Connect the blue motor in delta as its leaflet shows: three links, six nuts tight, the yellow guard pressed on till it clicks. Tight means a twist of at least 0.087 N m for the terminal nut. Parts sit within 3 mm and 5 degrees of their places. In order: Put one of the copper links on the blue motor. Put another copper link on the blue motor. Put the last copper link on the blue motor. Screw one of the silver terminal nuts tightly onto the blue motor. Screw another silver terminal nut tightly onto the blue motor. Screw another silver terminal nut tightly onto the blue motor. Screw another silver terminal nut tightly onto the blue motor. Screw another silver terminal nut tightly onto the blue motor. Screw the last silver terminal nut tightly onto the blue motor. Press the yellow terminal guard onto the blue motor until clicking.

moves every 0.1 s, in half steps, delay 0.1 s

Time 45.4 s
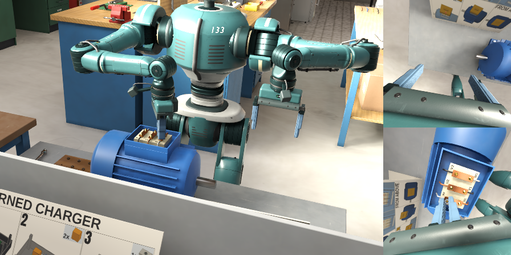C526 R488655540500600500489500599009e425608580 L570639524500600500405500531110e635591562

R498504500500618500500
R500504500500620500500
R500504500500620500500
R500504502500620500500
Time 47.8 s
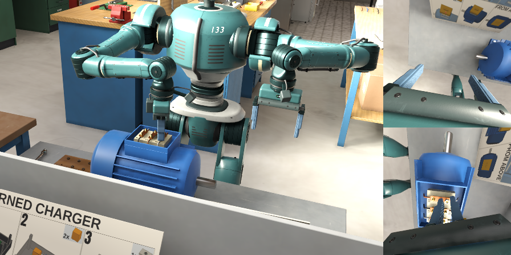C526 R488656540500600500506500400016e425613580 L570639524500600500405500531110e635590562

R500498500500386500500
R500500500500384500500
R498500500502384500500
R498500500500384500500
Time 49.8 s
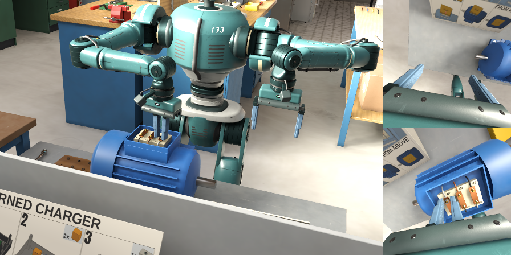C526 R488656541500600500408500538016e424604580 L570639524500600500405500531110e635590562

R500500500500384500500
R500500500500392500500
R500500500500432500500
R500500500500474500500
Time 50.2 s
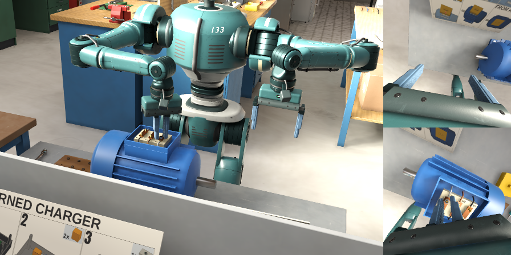C526 R488656541500600500410500456016e424603580 L570639524500600500405500531110e635590562

hold
hold
R500500500500502500484
hold
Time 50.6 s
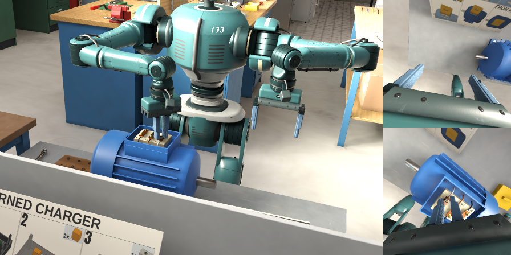C526 R488656541500600500416500446016e424603580 L570639524500600500405500531110e635590562

hold
hold
R500500498500508500500
R500500498500548500500
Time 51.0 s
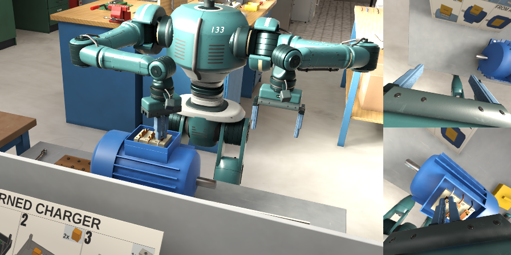C526 R488656541500600500415500447009e424603580 L570639524500600500405500531110e635590562

R500500498500592500500
R500500498500612500500
R500500498500616500500
R500500498500616500500
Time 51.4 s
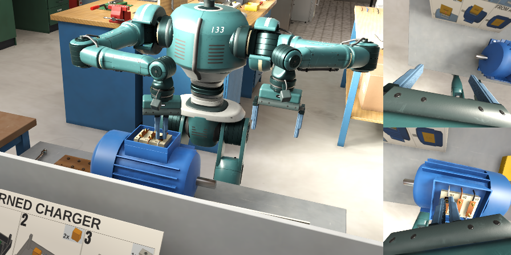C526 R488656541500600500400500500009e424604580 L570639524500600500405500531110e635590562

R500500498498616500500
R500500498498616500500
R500500498500616500500
R500500500500618500500
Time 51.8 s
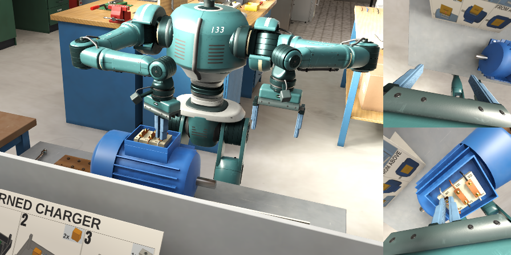C526 R488656541500600500436500577009e424605580 L570639524500600500405500531110e635590562

R500500500500618500500
R500500500500616500500
R500500500500616500500
R500500500500616500500
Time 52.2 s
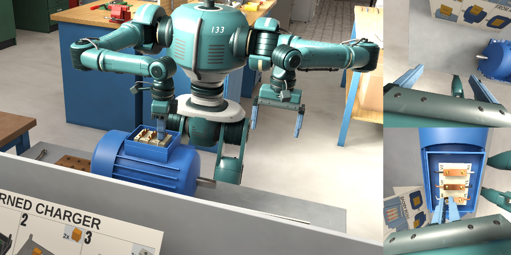C526 R488656540500600500518500598009e424606580 L570639524500600500405500531110e635590562

R500500500500616500500
R500500500500618502500
R500500500500616500500
R500500500500616500500
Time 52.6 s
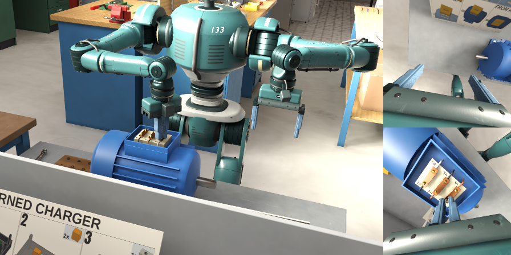C526 R488656540500600501592500540009e425608580 L570639524500600500405500531110e635590562

R500500500500616500500
R500500502500616500500
R500500502500618500500
R500500500500618500500
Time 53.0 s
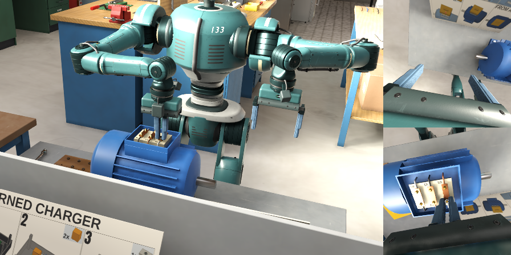C526 R488656540500600500594500466009e425610580 L570639524500600500405500531110e635590562

R502500500500616500500
R502500500500616500500
R502500500500608500500
R502500500500568500500
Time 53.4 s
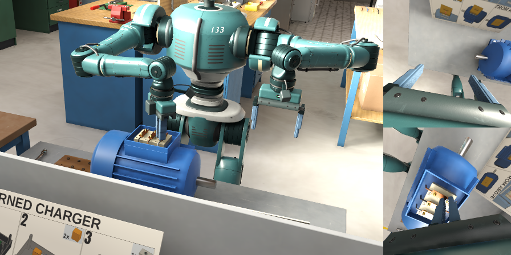C526 R488656540500600500534500406009e425612580 L570639524500600500405500531110e635590562

R502500500500524500510
R502500500500504500507
hold
hold
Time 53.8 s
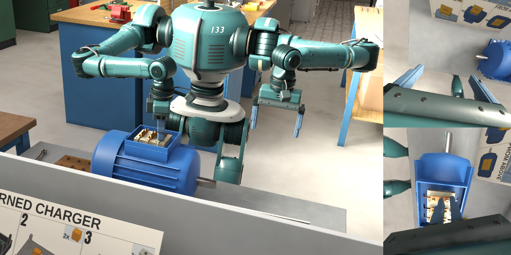C526 R488656540500600500504500400016e426613580 L570639524500600500405500531110e635590562

R498500500500490500500
R498500500500450500500
R500500500500408500500
R500498500500388500500
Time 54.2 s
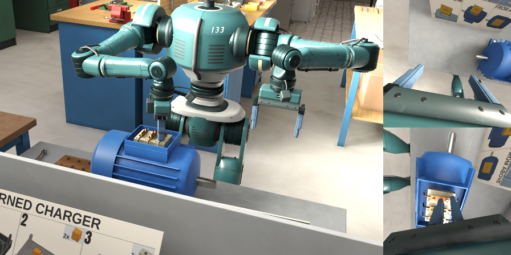C526 R488656540500600500529500404016e425611580 L570639524500600500405500531110e635590562

R500500500500384500500
R500500500500384500500
R500500500500384500500
R500500500500384500500
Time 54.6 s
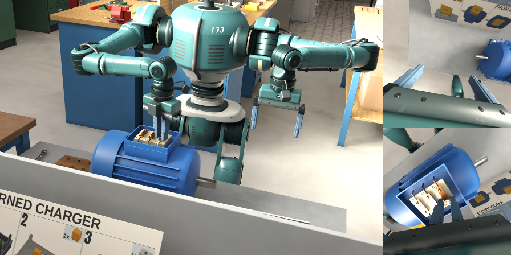C526 R488656540500600500587500450016e425610580 L570639524500600500405500531110e635590562

R500500500502384500500
R500500500502384500500
R500500500500382500500
R500500500498384500500
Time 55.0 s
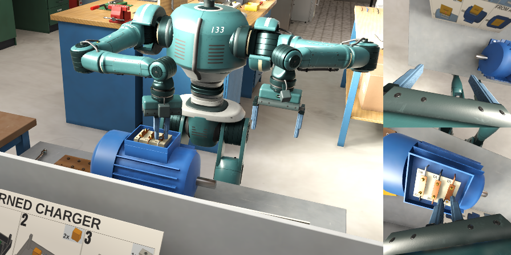C526 R488656540500600501590500544016e425607580 L570639524500600500405500531110e635590562

R500500500500384500500
R500500500500384500500
R500500500500382500500
R498500500500384500500
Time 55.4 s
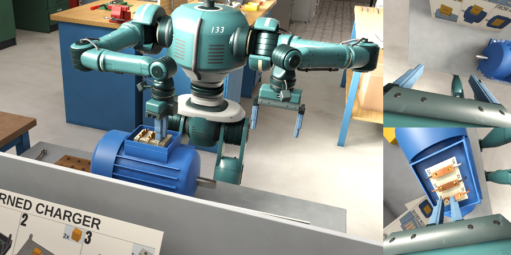C526 R488656540500600500535500594016e424606580 L570639524500600500405500531110e635590562

R500498500500384500500
R500500500502384500500
R500500500502384500500
R500500498500384500500
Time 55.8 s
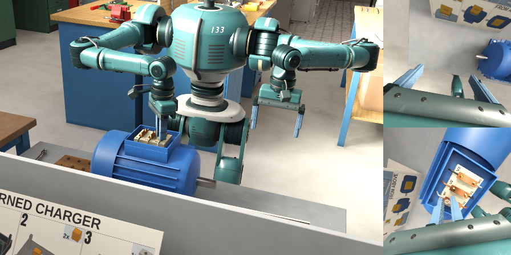C526 R488656541500600500441500581016e424604580 L570639524500600500405500531110e635590562

R500500500500382500500
R500500500500382500500
R500500500500384500500
R500500500500384500500
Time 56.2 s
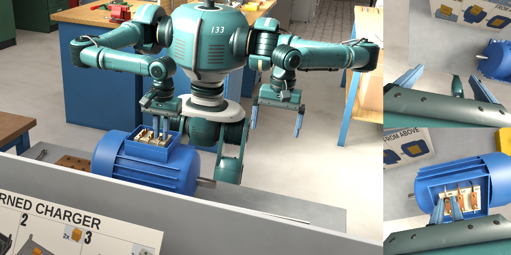C526 R488656540500600500402500517016e424604580 L570639524500600500405500531110e635590562

R500500500500392500500
R500500500500432500500
R500500500500476500500
R500500500500496500500
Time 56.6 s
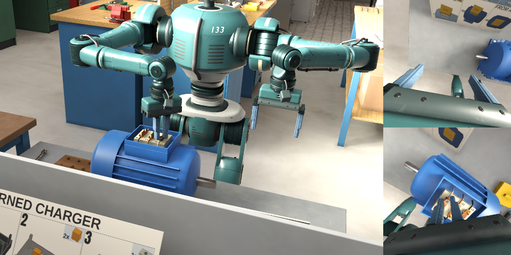C526 R488656540500600500415500448016e424603580 L570639524500600500405500531110e635590562

hold
R500500500500500500484
hold
hold
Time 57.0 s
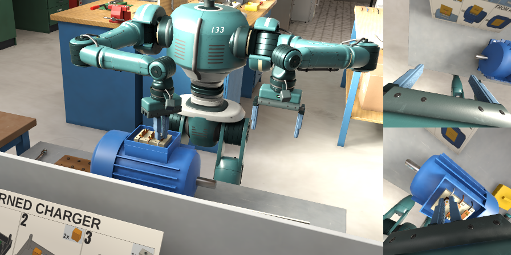C526 R488656540500600500416500446010e424603580 L570639524500600500405500531110e635590562

hold
R500500500500508500500
R500500500500550500500
R500500500500592500500
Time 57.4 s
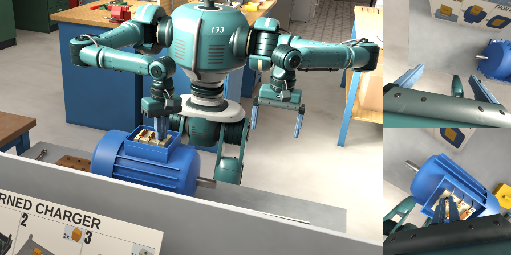C526 R488656540500600500412500452009e424603580 L570639524500600500405500531110e635590562

R500500500500612500500
R500500502500616500500
R500500502500616500500
R500500500500616500500
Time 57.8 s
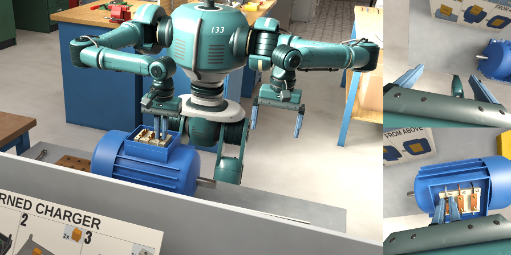C526 R488656540500600500405500533009e424604580 L570639524500600500405500531110e635590562

R500500500500616500500
R502500500500616500500
R502500500500616500500
R502500500500616500500
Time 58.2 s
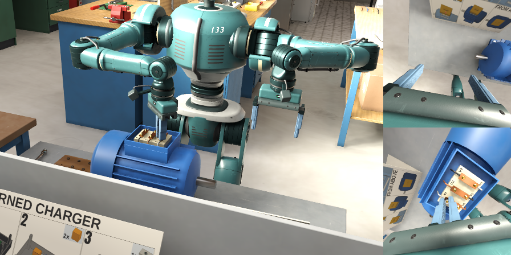C526 R488656540499600500464499593009e424605580 L570639524500600500405500531110e635590562

R502500500498618500500
R502500500498616500500
R502500500500616498500
R502500500500616498500
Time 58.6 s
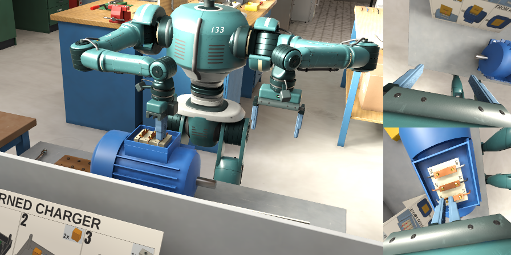C526 R488656540499600500548500588009e425606580 L570639524500600500405500531110e635590562

R500500500500616500500
R500500500498616500500
R500500500498618500500
R500500500500618500500
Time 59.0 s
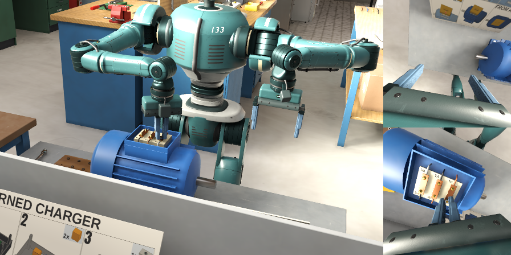C526 R488656541500600500598500519009e425608580 L570639524500600500405500531110e635590562

R500500500500616500500
R500500500500616500500
R500500500500616500500
R500500500500616500500
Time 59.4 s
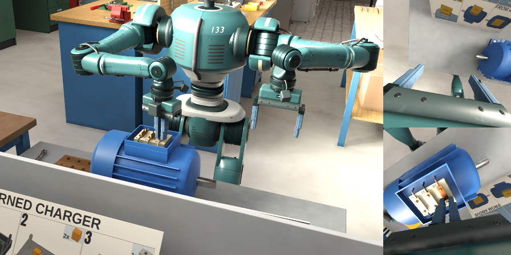C526 R488656540500600500578500437009e425610580 L570639524500600500405500531110e635590562

R500500500500618500500
R500502500500610500500
R500500500500568500500
R500500500500524500510
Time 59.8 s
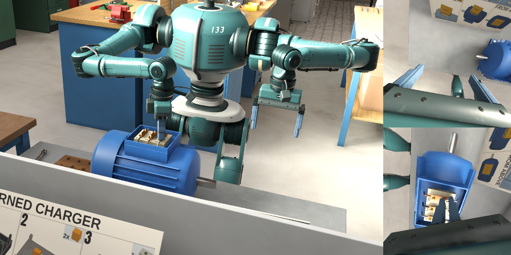C526 R488656540500600500508500400009e425612580 L570639524500600500405500531110e635590562

R500500500500504500507
hold
hold
R500500500500492500500
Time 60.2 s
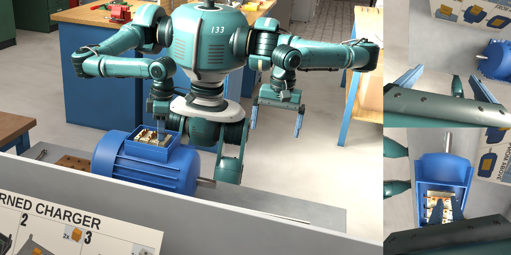C526 R488656540500600500504500400019e425612580 L570639524500600500405500531110e635590562

R500500500500452500500
R500500500500408500500
R500498500500388500500
R500500502500384500500
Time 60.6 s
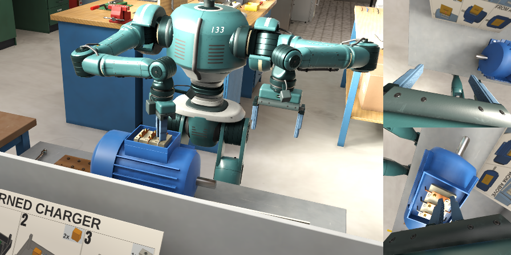C526 R488656540500600500548500412016e425611580 L570639524500600500405500531110e635590562

R500500502500382500500
R500500500500384500500
R500500498500384500500
R500500500500384500500
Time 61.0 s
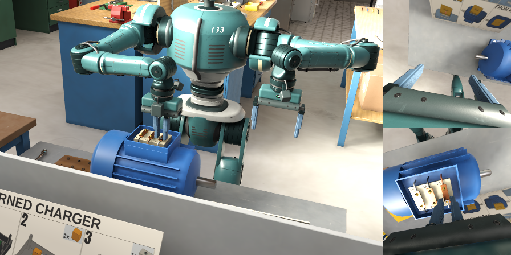C526 R488656541500600500598500480016e425609580 L570639524500600500405500531110e635590562

R500500500500384500500
R500500500500384500500
R500500500500382500500
R500500500500384500500
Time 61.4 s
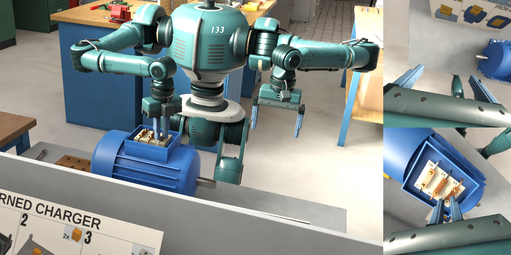C526 R488656541500600500578500562016e425607580 L570639524500600500405500531110e635590562

R500500500500384500500
R500500500500384500500
R500500500500384500500
R500500500500384500500
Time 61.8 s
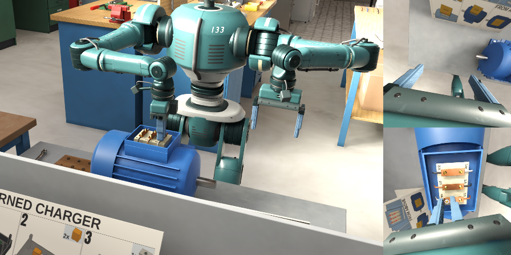C526 R488656541500600500492500600016e424606580 L570639524500600500405500531110e635590562

R500500500500384500500
R500500500500382500500
R500500500500382500500
R500500500500384502500
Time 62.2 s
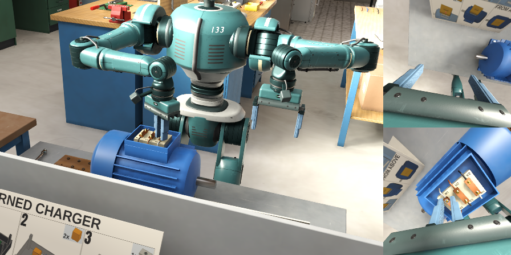C526 R488656541500600500425500566016e424605580 L570639524500600500405500531110e635590562

R500500500500384502500
R500500500500384500500
R500500500500384500500
R500500500500392500500
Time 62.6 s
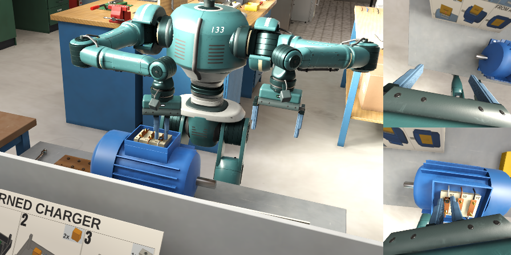C526 R488656541500600500401500485016e424604580 L570639524500600500405500531110e635590562

R500498500502432500500
R500498500502474500500
R500500500500496500500
hold
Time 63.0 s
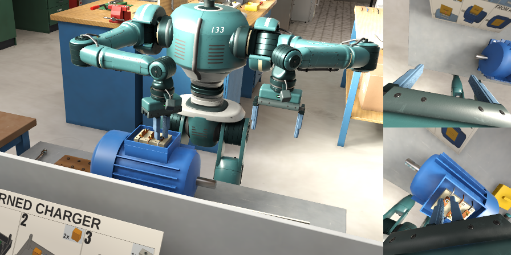C526 R488656541500600501416500446016e424603580 L570639524500600500405500531110e635590562

R500500500500502500484
hold
R500500500500500500500
hold
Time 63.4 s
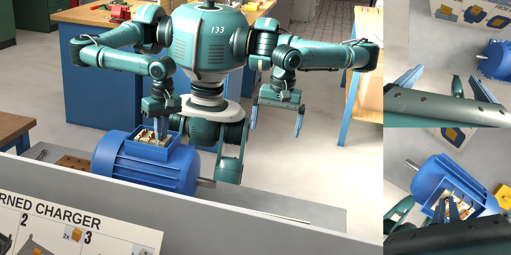C526 R488656541500600500415500447010e424603580 L570639524500600500405500531110e635590562

R502500500500508500500
R500500500500548500500
R500500500500592500500
R500500500500612500500
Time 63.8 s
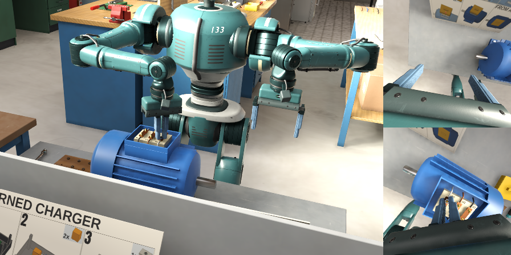C526 R488656541500600500405500469009e424603580 L570639524500600500405500531110e635590562

R500500500500616500500
R500500500500616500500
R500500500500616500500
R500500500500616500500
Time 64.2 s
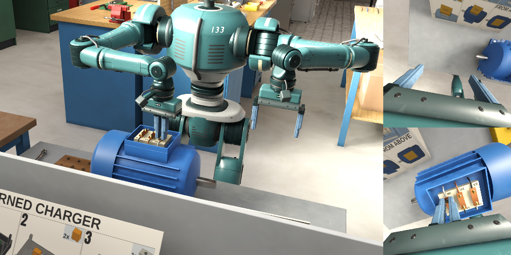C526 R488656541500600500415500552009e424604580 L570639524500600500405500531110e635590562

R500500500500616500500
R500502500500616500500
R500502500500618500500
R500502500500618500500
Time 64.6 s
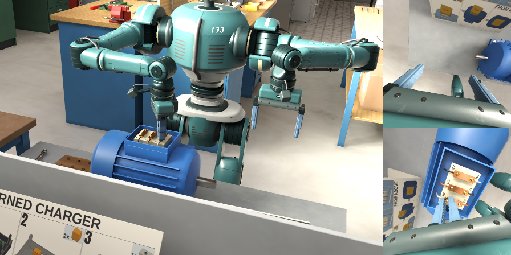C526 R488656540500600501496499600009e424606580 L570639524500600500405500531110e635590562

R500502500500616500500
R500502500500616500500
R500502500500616500500
R500502500500616500500
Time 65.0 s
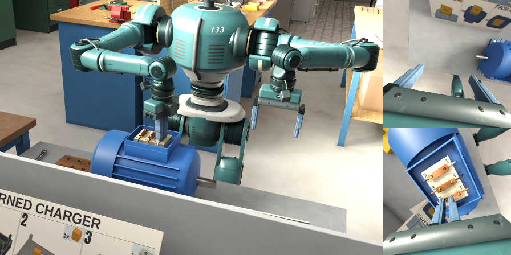C526 R488656540500600500574500567009e424607580 L570639524500600500405500531110e635590562

R500502500500616500500
R500502500500618500500
R500502502500616500500
R500502502500616500500
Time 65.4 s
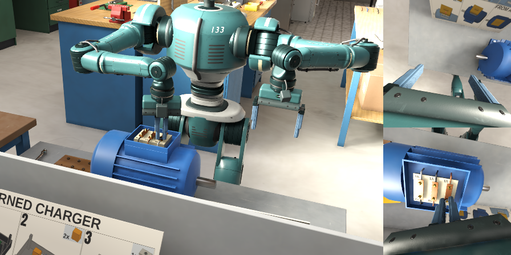C526 R488656540500600500599500487009e425609580 L570639524500600500405500531110e635590562

R500502502500616500500
R500502500502616500500
R500502500502616500500
R500502500500616500500
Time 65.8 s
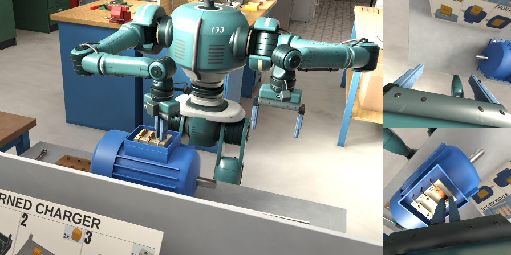C526 R488656540500600501554501416009e425611580 L570639524500600500405500531110e635590562

R500502500500608500500
R500502500500570500500
R500502500500526500510
R502502500500504500507
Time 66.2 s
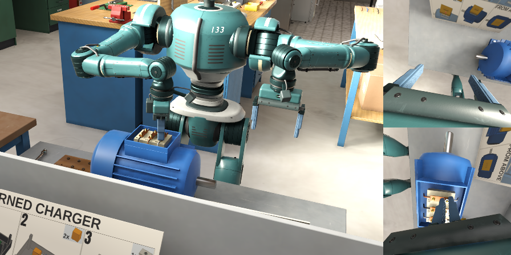C526 R488656540500600500504500400009e425612580 L570639524500600500405500531110e635590562

hold
hold
R498498500500490500500
R498498500500450500500
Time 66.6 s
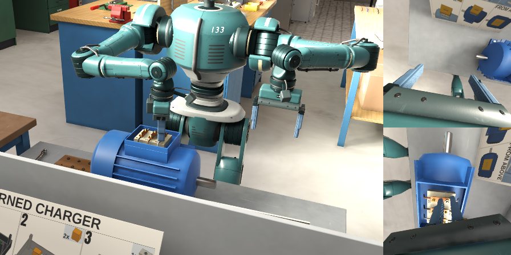C526 R488656541500600501505501400016e425612580 L570639524500600500405500531110e635590562

R500500500500408500500
R500500500500388500500
R500500500500384500500
R500500500500384500500
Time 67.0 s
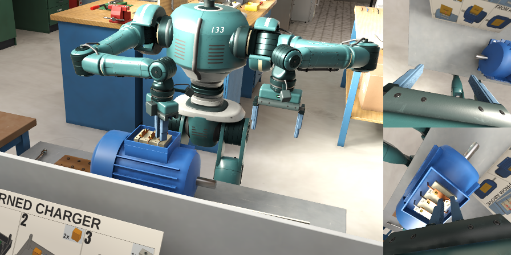C526 R488656541500600501574500432016e425610580 L570639524500600500405500531110e635590562

R500500500500384500500
R500500500500384500500
R500500500500384500500
R500500500500382500500
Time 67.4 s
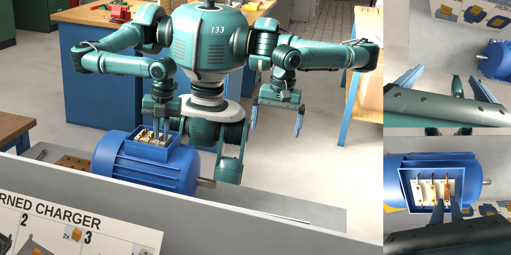C526 R488656541500600500599500513016e425608580 L570639524500600500405500531110e635590562

R500500500500382500500
R500500500500384500500
R500500500500384500500
R500500500500384500500
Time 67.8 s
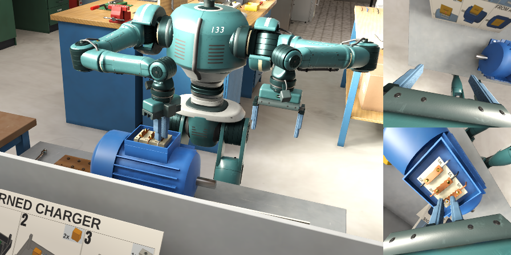C526 R488656541500600500563500578016e424607580 L570639524500600500405500531110e635590562

R500500500500384500500
R500500500500384500500
R500500500502384500500
R500500500502384500500
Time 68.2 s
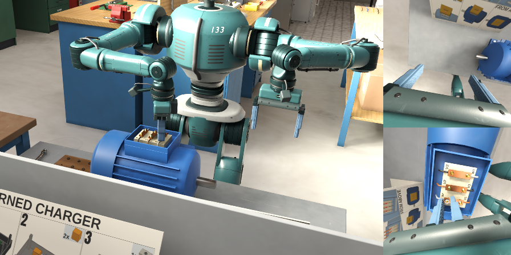C526 R488656541500600500481500598016e424605580 L570639524500600500405500531110e635590562

R500500500500382500500
R500500500500384500500
R500500500500384500500
R500500498500384500500
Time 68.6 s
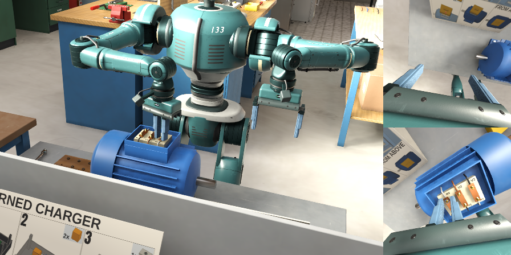C526 R488656541500600500413500549016e424604580 L570639524500600500405500531110e635590562

R500500500500384500500
R500500500500382500500
R500498500500390500500
R500498500500432500500
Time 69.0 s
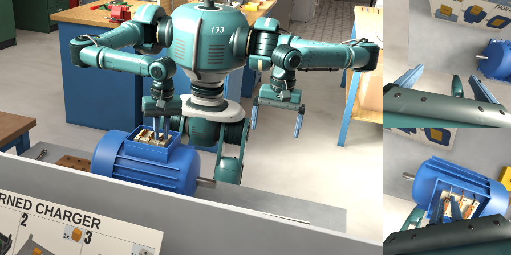C526 R488656540500600500407500464016e424603580 L570639524500600500405500531110e635590562

R500500500500476500500
hold
hold
R500500500500502500484
hold
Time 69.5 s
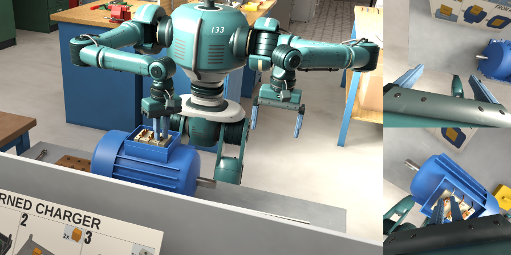C526 R488656540500600500416500446016e424603580 L570639524500600500405500531110e635590562

R500500500500500500500
hold
R500500500500508500500
R500500500500548500500
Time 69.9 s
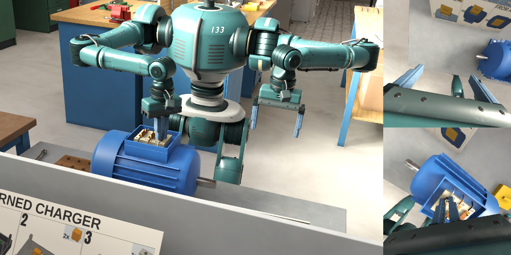C526 R488656540500600500415500447009e424603580 L570639524500600500405500531110e635590562

R500500500500592500500
R500500500500612500500
R500500500500616500500
R500500500500616500500
